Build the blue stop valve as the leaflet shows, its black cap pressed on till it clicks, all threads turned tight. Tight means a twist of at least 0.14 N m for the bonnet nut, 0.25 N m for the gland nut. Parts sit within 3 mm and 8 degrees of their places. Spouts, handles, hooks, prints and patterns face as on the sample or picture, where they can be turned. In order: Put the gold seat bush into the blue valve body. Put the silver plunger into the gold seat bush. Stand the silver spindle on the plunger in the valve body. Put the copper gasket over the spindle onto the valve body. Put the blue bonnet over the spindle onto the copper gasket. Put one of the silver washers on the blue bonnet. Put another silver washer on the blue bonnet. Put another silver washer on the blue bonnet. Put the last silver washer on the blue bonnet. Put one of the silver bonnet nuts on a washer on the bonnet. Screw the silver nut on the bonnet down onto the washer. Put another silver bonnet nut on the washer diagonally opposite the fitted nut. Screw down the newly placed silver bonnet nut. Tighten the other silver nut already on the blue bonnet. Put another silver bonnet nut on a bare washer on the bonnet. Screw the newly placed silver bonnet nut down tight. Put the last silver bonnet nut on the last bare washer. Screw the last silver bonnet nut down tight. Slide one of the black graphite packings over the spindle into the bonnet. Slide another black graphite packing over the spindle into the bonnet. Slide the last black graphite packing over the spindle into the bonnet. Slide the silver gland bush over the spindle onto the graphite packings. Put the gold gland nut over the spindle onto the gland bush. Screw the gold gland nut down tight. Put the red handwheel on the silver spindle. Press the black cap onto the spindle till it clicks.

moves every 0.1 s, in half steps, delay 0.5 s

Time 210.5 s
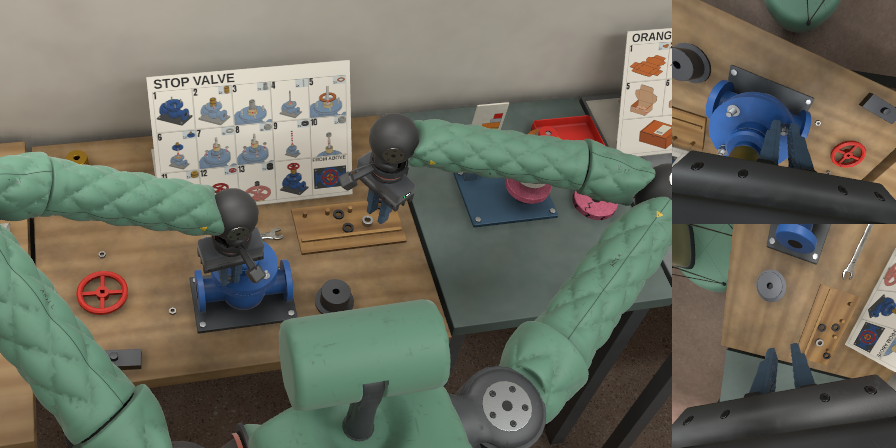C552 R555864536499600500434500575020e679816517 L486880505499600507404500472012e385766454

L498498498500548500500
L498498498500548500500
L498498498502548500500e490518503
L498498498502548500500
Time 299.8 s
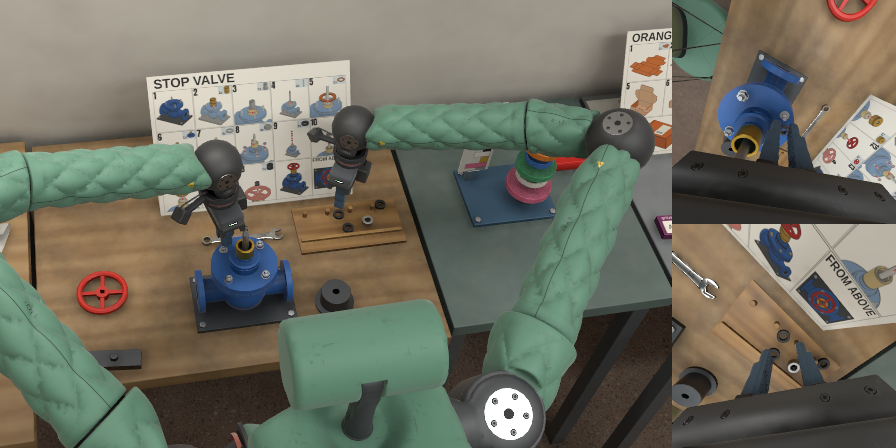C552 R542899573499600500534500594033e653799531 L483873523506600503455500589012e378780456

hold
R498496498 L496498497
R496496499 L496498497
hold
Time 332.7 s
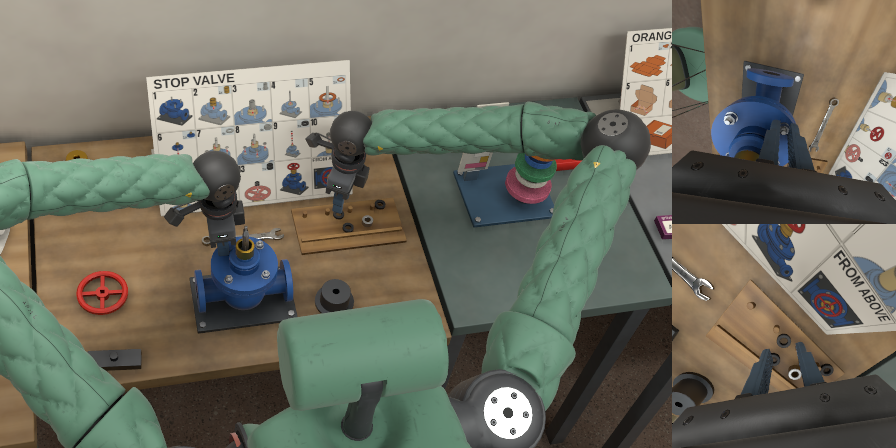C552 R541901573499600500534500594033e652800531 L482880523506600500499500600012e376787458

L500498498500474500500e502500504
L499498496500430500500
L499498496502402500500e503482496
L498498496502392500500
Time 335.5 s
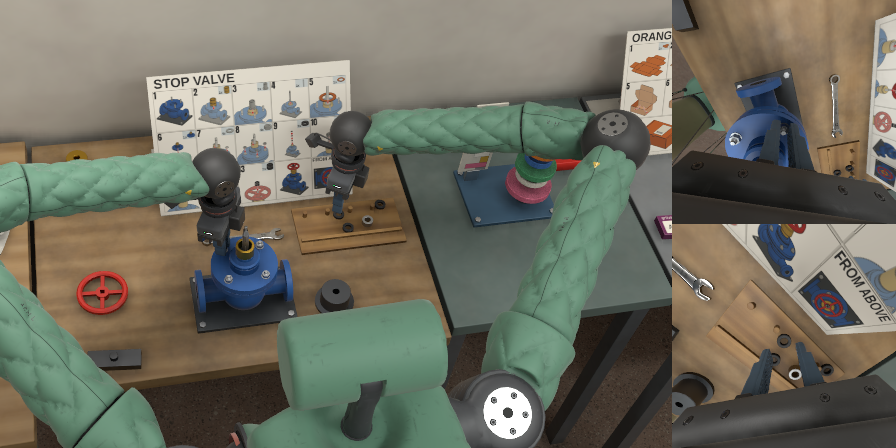C552 R541901573499600500534500594033e652799531 L482880523506600498538500593012e376791459

hold
hold
L498496498500512500500
L498496498500524500500
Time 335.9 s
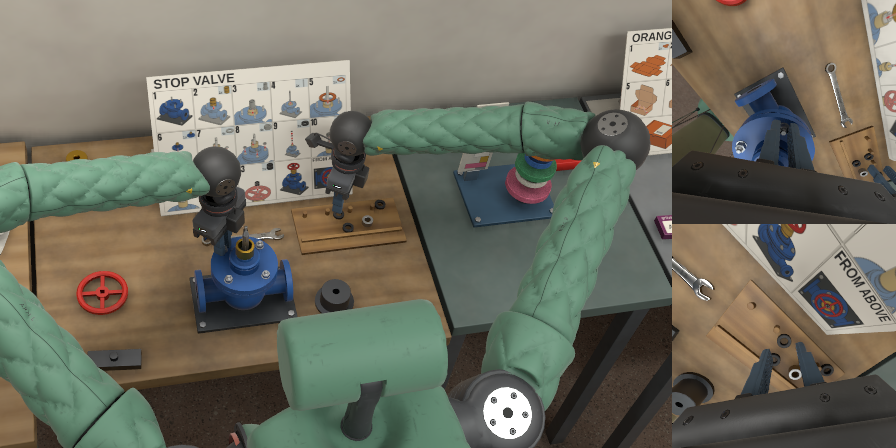C552 R541901573499600500534500594033e652799531 L482880523506600497541500591012e376791459

L498496498500532500500
L498496498500530500500
L498496498500522500500
hold
hold
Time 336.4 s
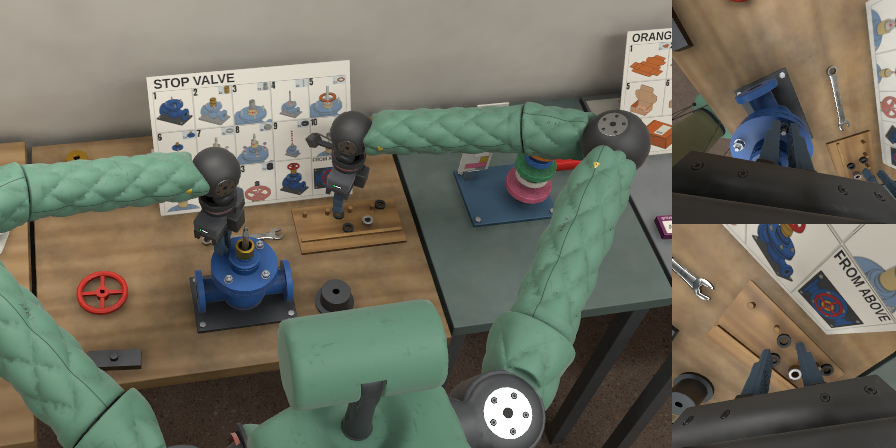C552 R541901573499600500534500594033e652800531 L482880523506600497547500588012e376792459

L498496498500504500510
L498496498500502500508
hold
hold
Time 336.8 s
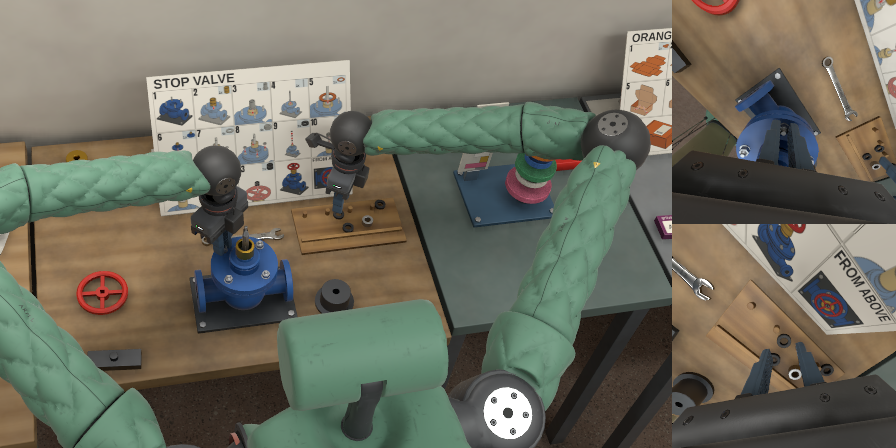C552 R541901573499600500534500594033e652800531 L482880523506600496559500581012e375793460

hold
hold
hold
hold
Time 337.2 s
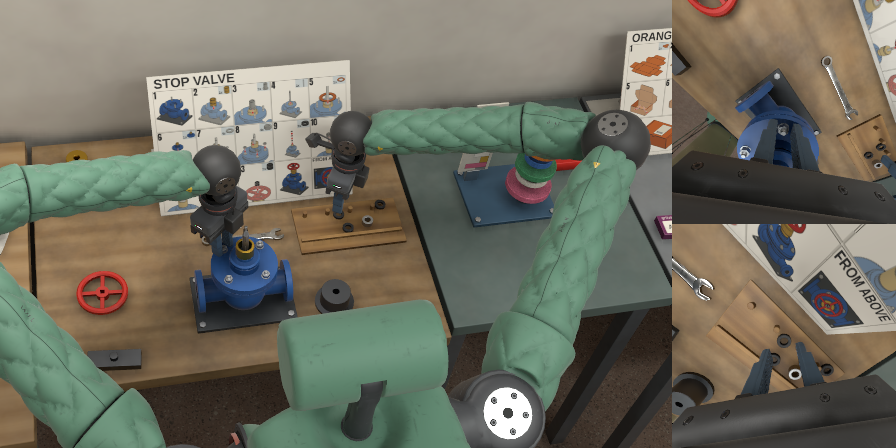C552 R541901573499600500534500594033e652800531 L482880523506600496559500581022e375793460

R499508496 L499486496
R499522496 L499474496
R499532496 L500470498
R500532498 L500478498
R500528498 L500486498
R498520498
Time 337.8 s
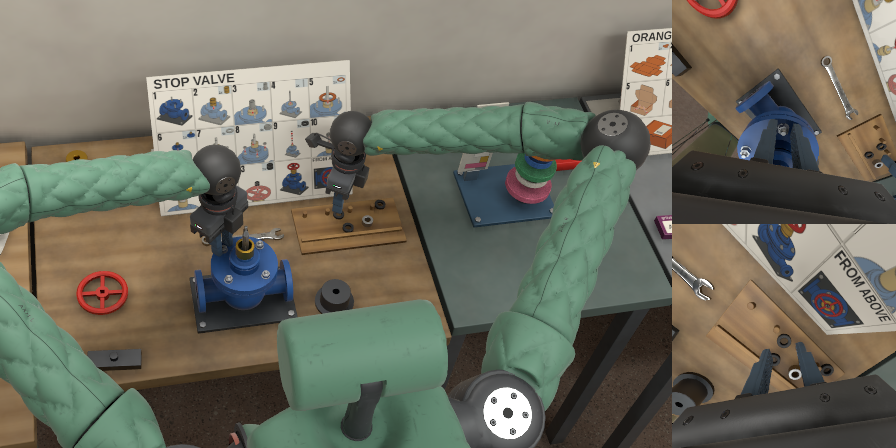C552 R541901573499600500534500594033e652800531 L482880523506600496559500580020e375793460

R498510498
hold
R500496498
hold
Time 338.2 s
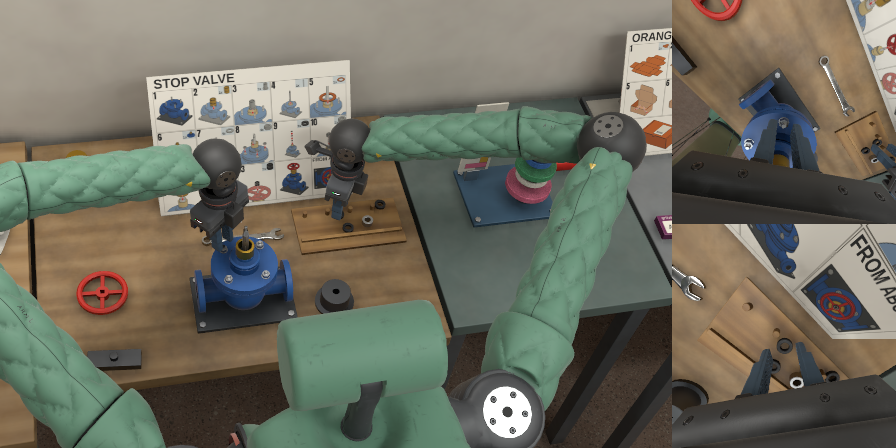C552 R541908572500600500534500594033e651803533 L482875523506600496559500580020e375791459

R500496498500500500482
hold
hold
hold
hold
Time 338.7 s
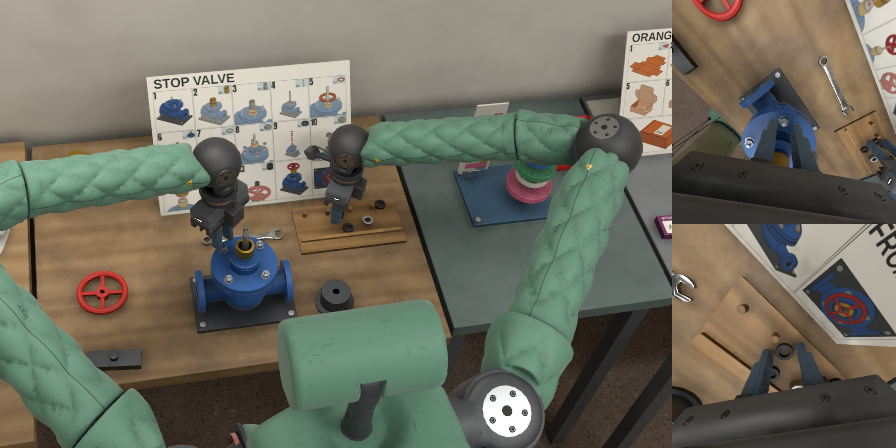C552 R541911572499600500534500594033e651804533 L482875523506600496559500580020e375791459

hold
hold
R500498498500500500490
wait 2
R500484498 L489500506500500502540
R498468496e490488501 L476502517502500502540e498508502
R493448489502502500500 L462506531502500500540e494512499
R483438480500506498500 L447508543502500500533
R472428467500508498500 L432512555
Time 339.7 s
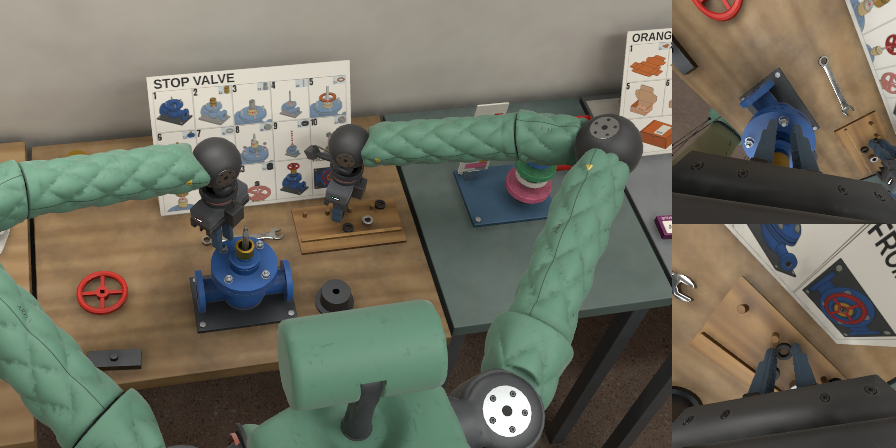C552 R541911572499600500534501594022e651804533 L482875523506600496559500580020e375791459

R462428456500510500500 L422514567500500502500
R450420444500510500500 L413518576e495526505
R445416436500510500500e462456503 L408518580502500504500
R441412431500510500500e456450502 L404516583
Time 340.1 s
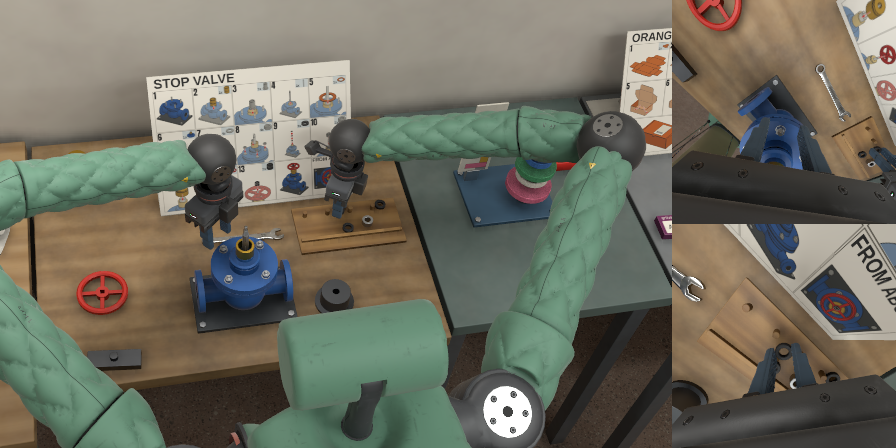C552 R540904571499600500535500594022e651799532 L476876528505600496559500580060e373792457

R438410427500510500500e452450502 L402518585
R436410424498512500500e446452503 L400520587504500501500
R436410426498514500500e443446499 L402520585504500503500
R436410424500514500500 L402520587
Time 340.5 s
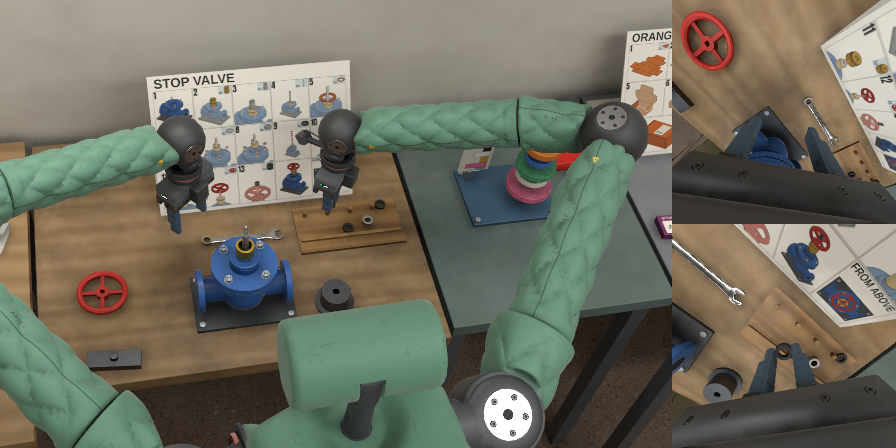C552 R532888562500600500542500591022e647790531 L460880543505600496559500580062e371797456

R436410426500514500500 L404518587502500504500
R438412425498512500500 L402518587
R440416429498512500500 L408518584
R443420431500510500500e440452490 L412520582502500504500e537536552
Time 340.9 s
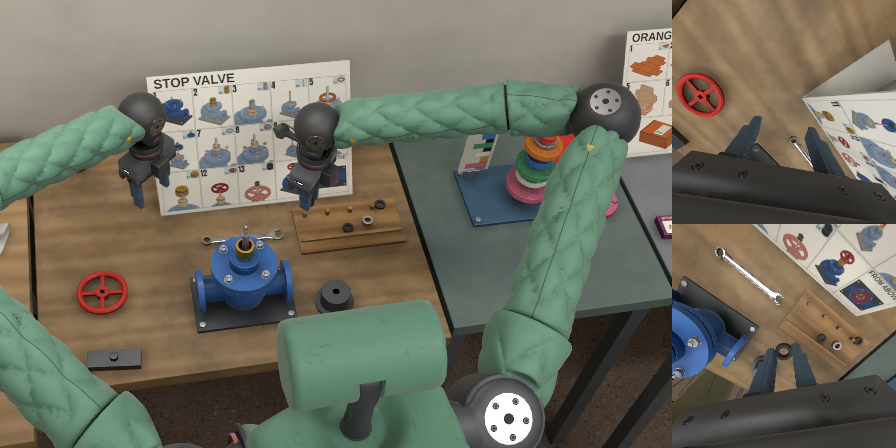C552 R519870547500600500549500587022e638778529 L439884561503600498560500580062e371802458

R450430438500510500500e444456489 L421520573e539534553
R459446447500508500500e451468492 L434520563e539538551
R466460456498508502500e457478497 L444524554504500501500e540542547
R476484469498508502500e466492502 L463526539
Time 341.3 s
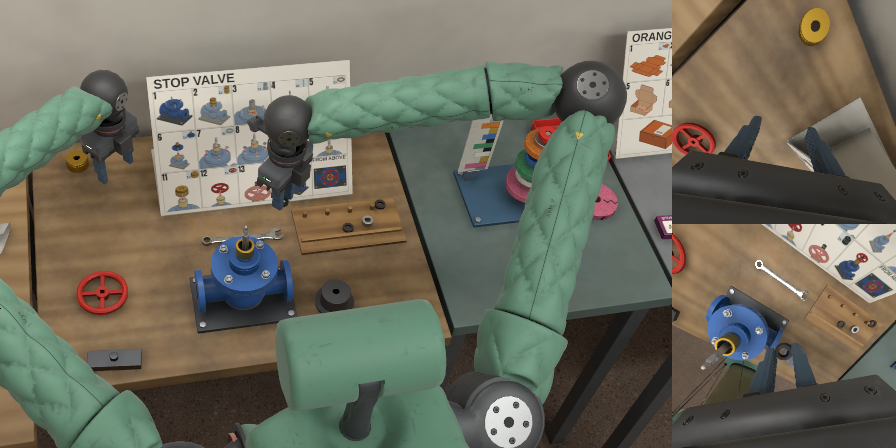C552 R504850530500600500558500581022e627766527 L416890581502600498559500580062e374809464

R485502478500508500500 L475526525502500504500
R494516489500504500500 L490524513
R499518494 L499520504
R502512498
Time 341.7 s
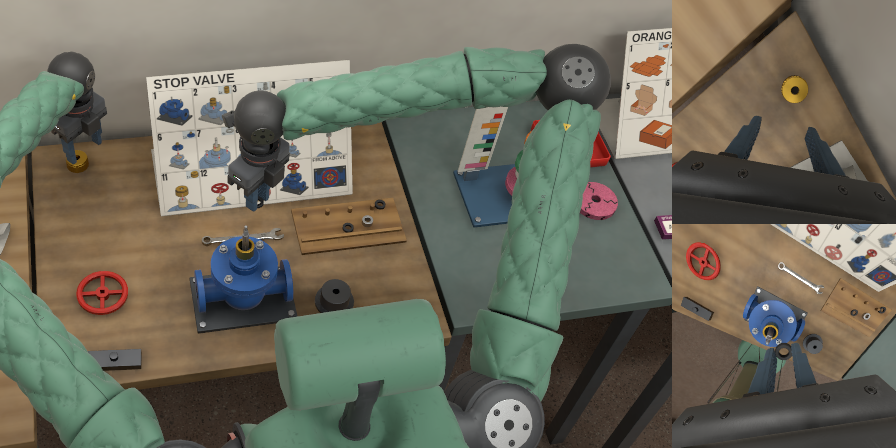C552 R495840520500600500563499578022e618756523 L402894594501600499559500580062e380814471

L504500498
hold
L502496498
hold
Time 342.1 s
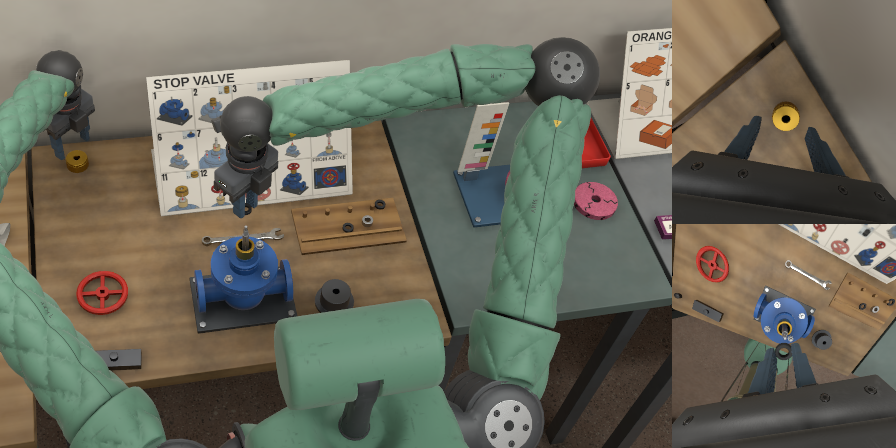C552 R492841516500600500566500575022e615756523 L396901599500600500560500580062e382818474

hold
R506500499 L506496499
L506494499
R506498499
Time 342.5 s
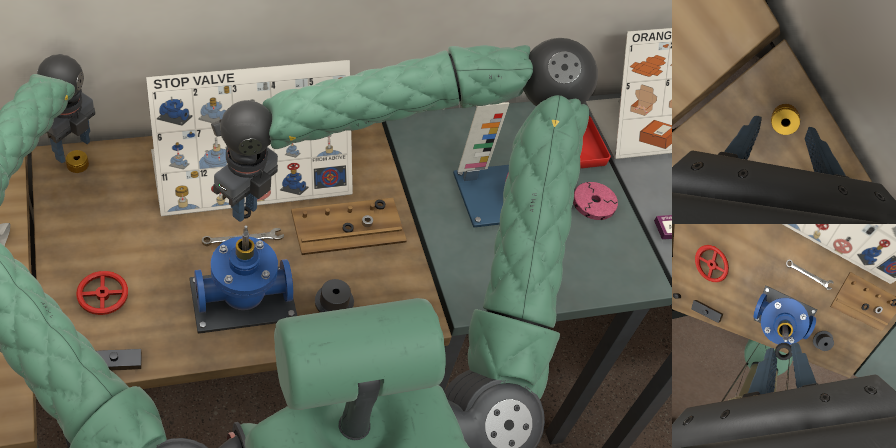C552 R492842516500600500566500575022e615756524 L397901598500600500560500580062e382818474

hold
hold
hold
hold
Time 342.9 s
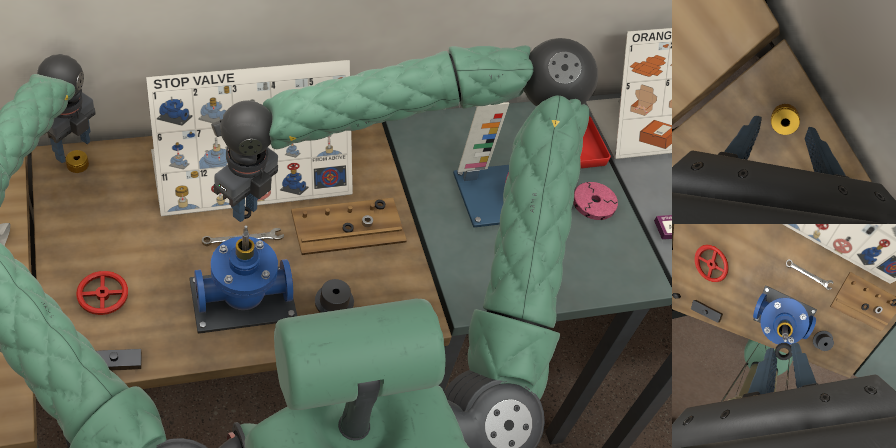C552 R492842516500600500566500575022e615756524 L397901599500600500560500580062e382818474

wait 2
R504512498
R504526498
R504536499
R502536500
R502536498
R502532498
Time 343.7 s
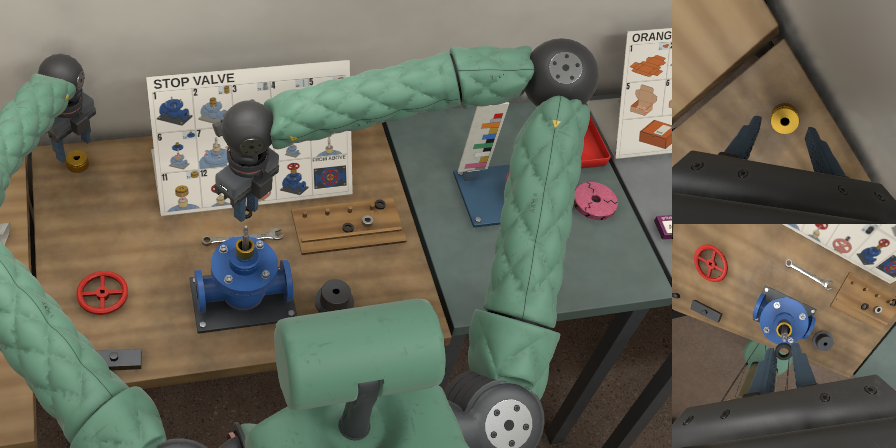C552 R492842517500600500566500575022e615756524 L397901599500600500560500580062e382818474

R504528498e488518514
R504530498e490518513
R502532498
R502538500
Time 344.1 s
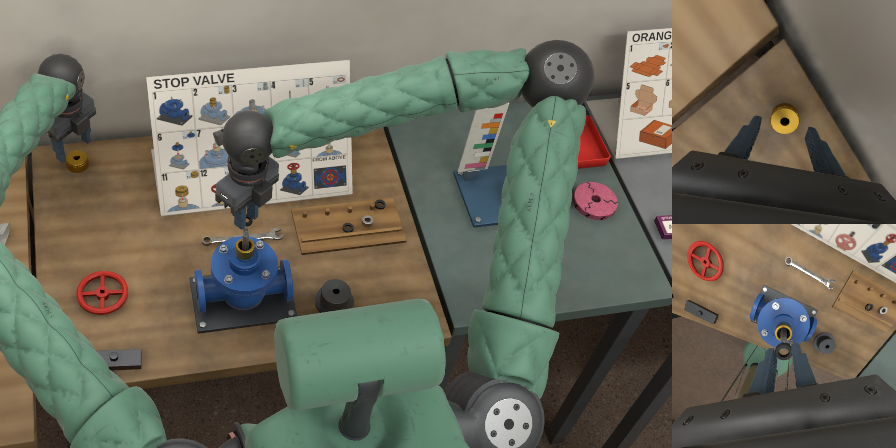C552 R493850517500600500566500575022e613760526 L397901599500600500560500580062e382818474

R502538500
R502534498
R502528498
R504520498
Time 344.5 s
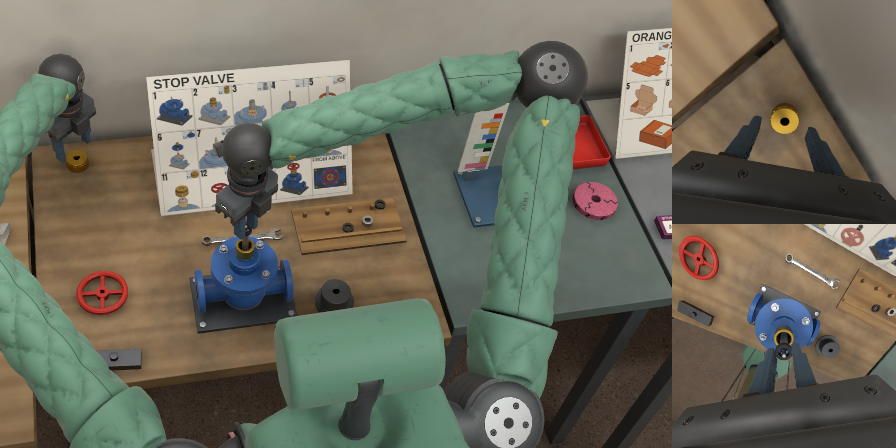C552 R493856516500600500566500575022e612762528 L397901599500600500560500580062e382818474

R504516498
R502512498
R502508500
hold
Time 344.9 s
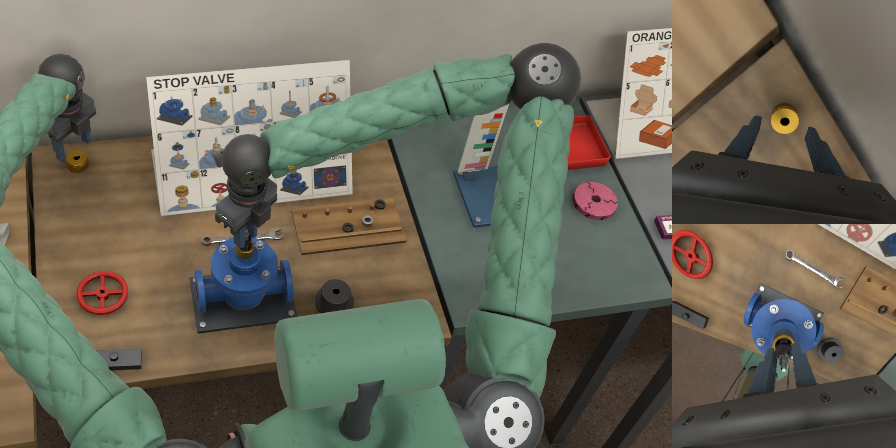C552 R493864516500600500566500575022e610764530 L397901599500600500560500580062e382818475

hold
hold
hold
hold
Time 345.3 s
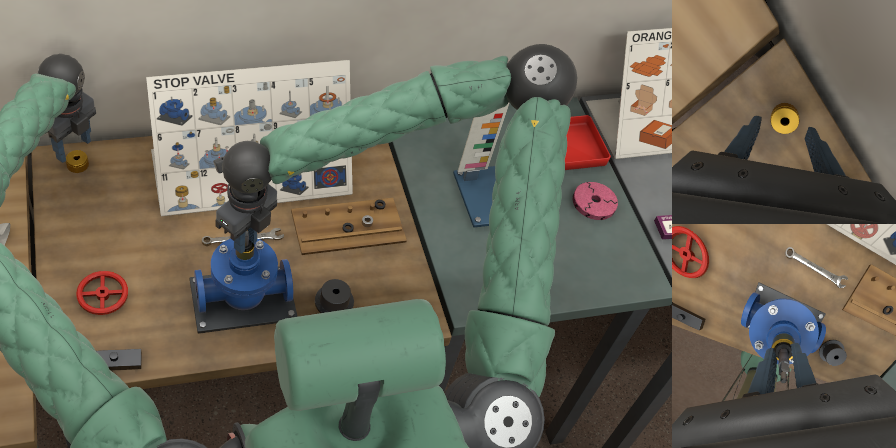C552 R493866516500600500566500575022e610766530 L397901599500600500560500580062e382818474

R502500498500500500510
R502498498
hold
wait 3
R502474500
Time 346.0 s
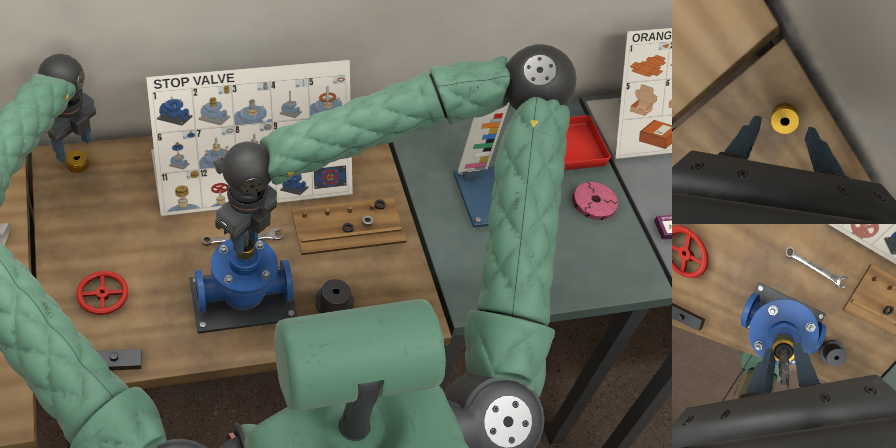C552 R493866516500600500566500575032e610766530 L397901599500600500560500580062e382818474

R502448500e509488493
R502424498e514478486
R504416499e514476484
R513424506500502500500
R524438517500506500500
R540472531500514500500 L504498499
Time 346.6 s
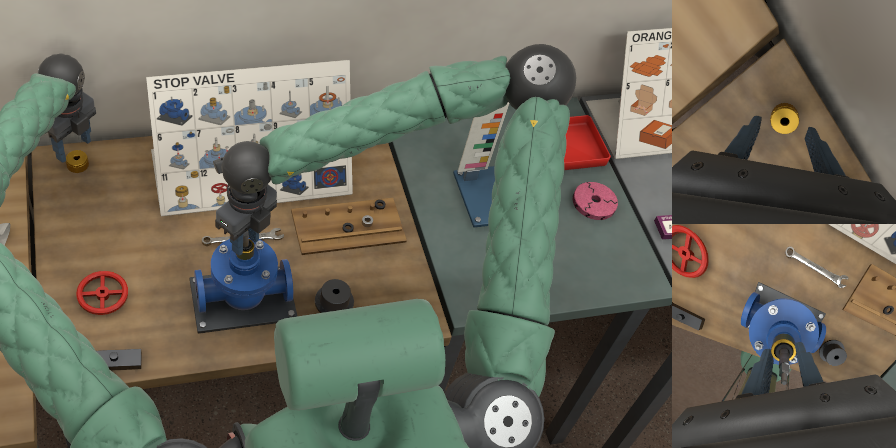C552 R493862517500600500566500575032e611764529 L397901599500600500560500580062e382818474

R552504544500520500500
R565538554500522500500e551532507
R574558561500524500500e556542509
R581574566500526500500e558552513
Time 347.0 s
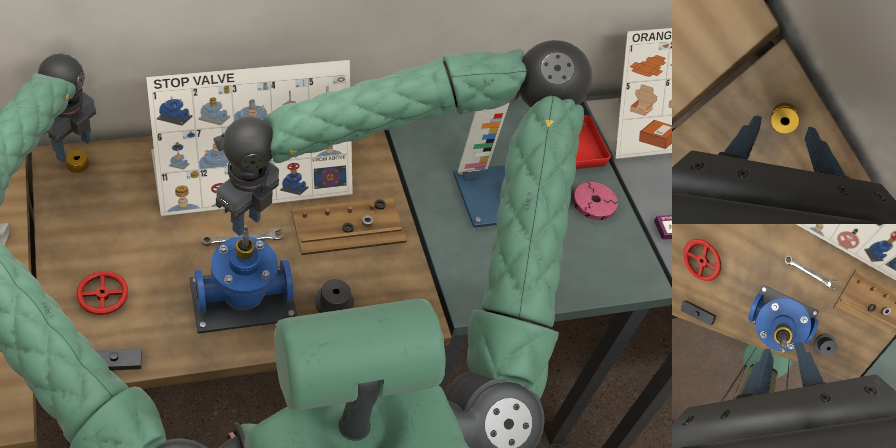C552 R494848517500600500567500575032e617758525 L397901599500600500560500580062e382818474

R586582570500526500500e558558513
R588584571502526500500
R586582570502528500500
R584582570500526500500
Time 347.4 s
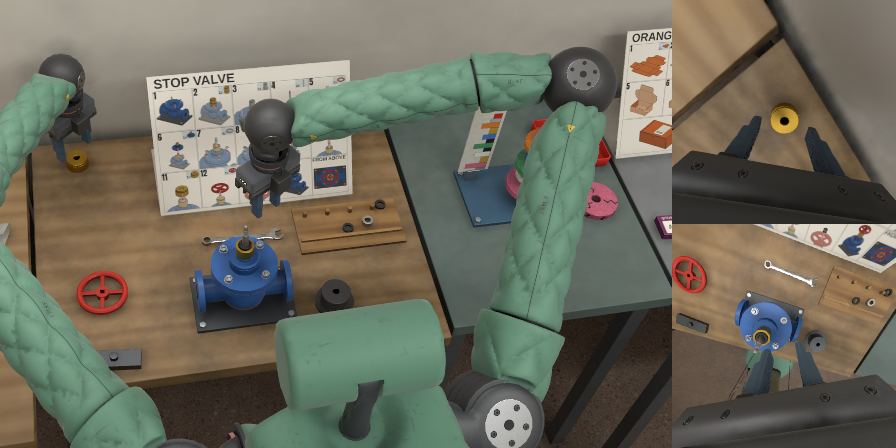C552 R507853529500600500578500563032e629762524 L397901599500600500560500580062e382818475

R584586570500524500500e543560509
R577582565502522500500e546578512
R572580561502522498500e546594516
R559572549500520500500e540600517
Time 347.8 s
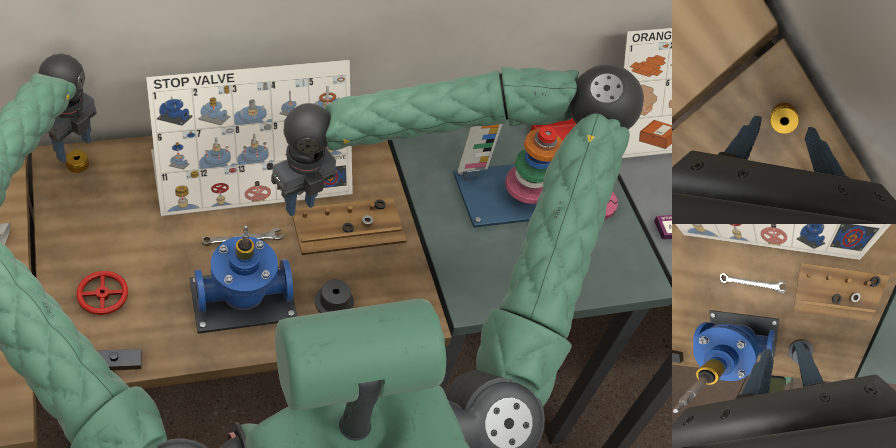C552 R524870544500600500588500547032e643773525 L397901599500600500560500580062e382818474

R545566539500520500500e526582515
R525552519502512500500
R511542509502506500500
R502522500
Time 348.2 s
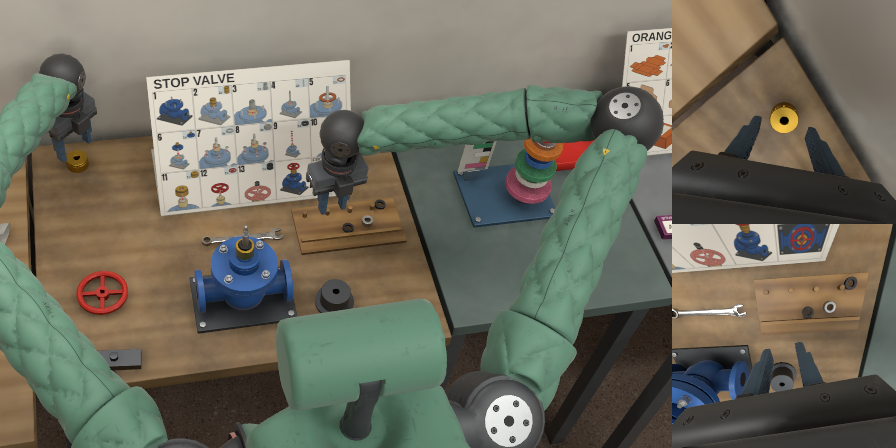C552 R540888558500600500595500532032e655788526 L397901599499600500560500580062e382818474

hold
hold
hold
hold
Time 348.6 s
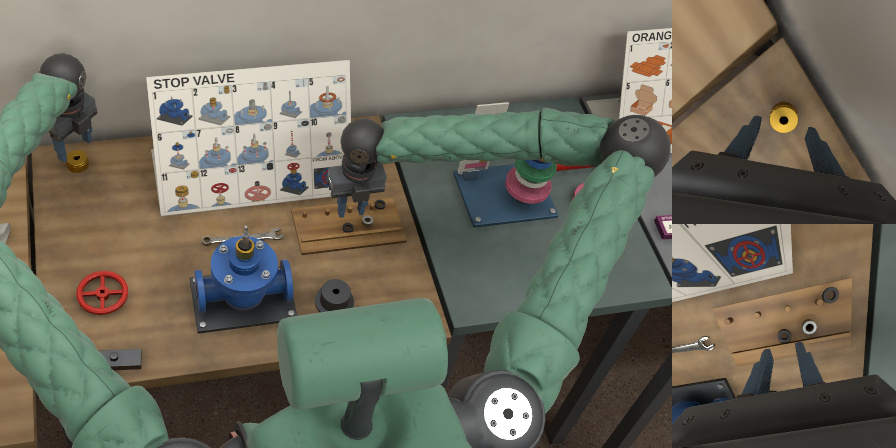C552 R547899564500600500597500523032e660799527 L398901599499600500560500580062e382818474

hold
R498496498
R496496497
hold
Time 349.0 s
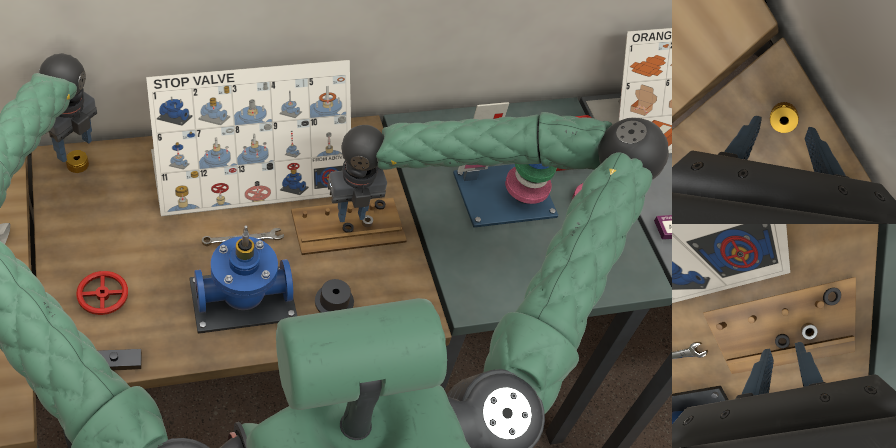C552 R547901564499600500597501522032e660800527 L398901599499600500560500580062e382818474

hold
hold
hold
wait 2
R498508498
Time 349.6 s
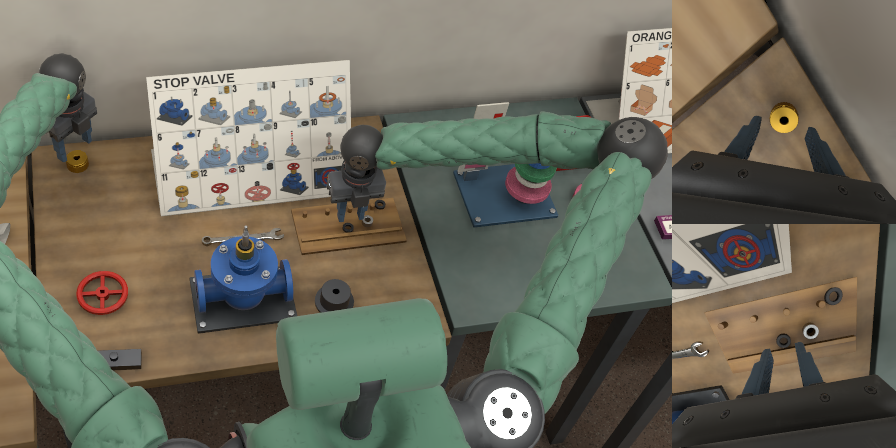C552 R546901564499600500597501522032e659800527 L397901599499600500560500580062e382818474

R498522498
R500532498
R500532498
R500526498
R499520496
R500510498
hold
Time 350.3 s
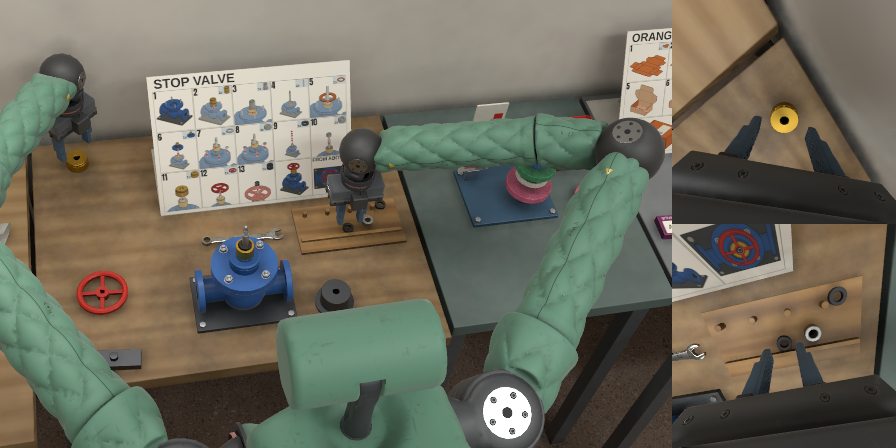C552 R546906564500600500597500522032e658802528 L397901599499600500560500580062e382818474

hold
hold
R500496498500500500483
hold
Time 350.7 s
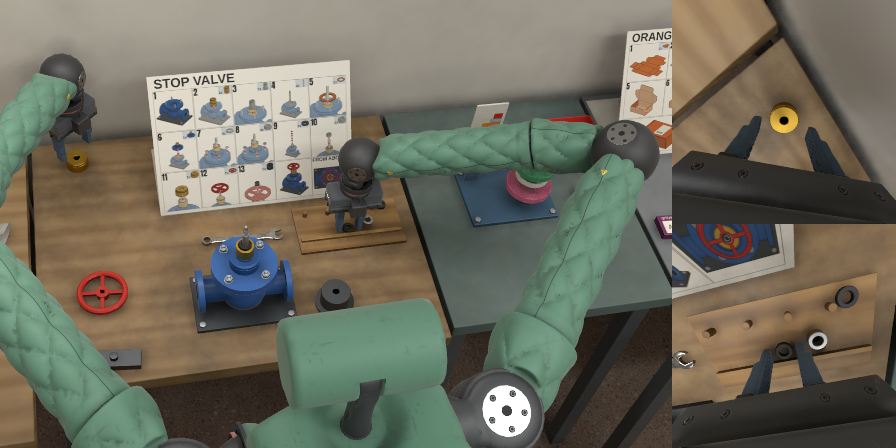C552 R546911564500600500597501523032e658804529 L397901599499600500560500580062e382818474

hold
hold
hold
R500498498500500500492
hold
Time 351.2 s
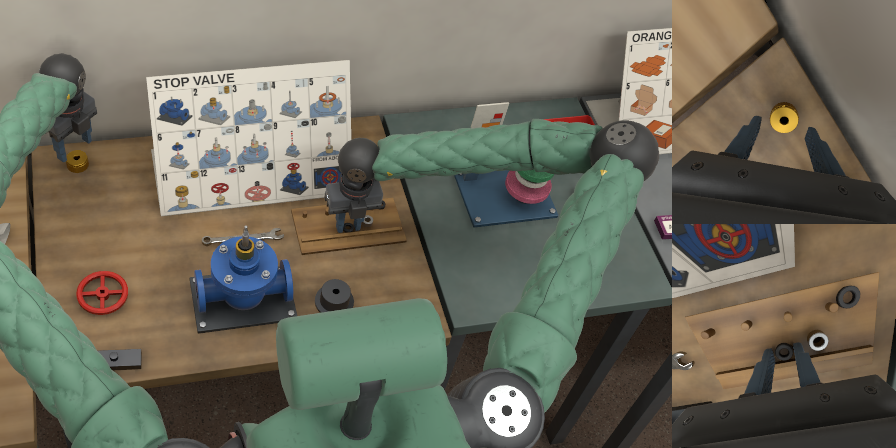C552 R546911564499600500597501523021e658804530 L397901599499600500560500580062e382818474

hold
R500482498
R498464496e486488504
R491446489e484478502
R479432478e480470503
R463422466
R450416456
R439410445500500498500
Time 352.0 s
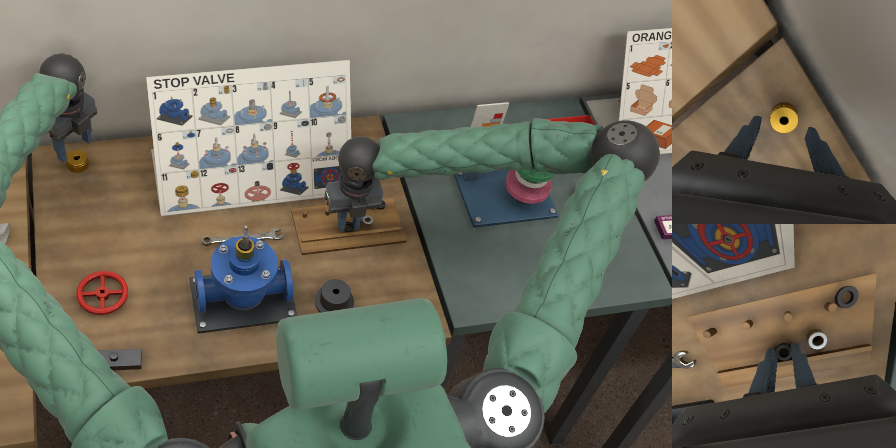C552 R546906564499600500597501522021e658803529 L398901599499600500560500580062e382818474

R430406438e443448511
R425402433
R422402429
R425402431
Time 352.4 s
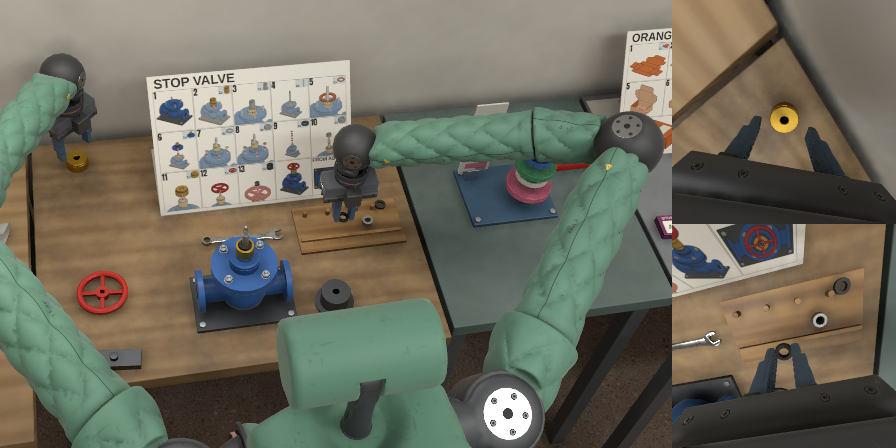C552 R539893558499600500597501523021e655795528 L397901599499600500560500580062e382818474

R422400429e428444505
R425404431e428444501
R423400431e427444499
R427408435e427450497
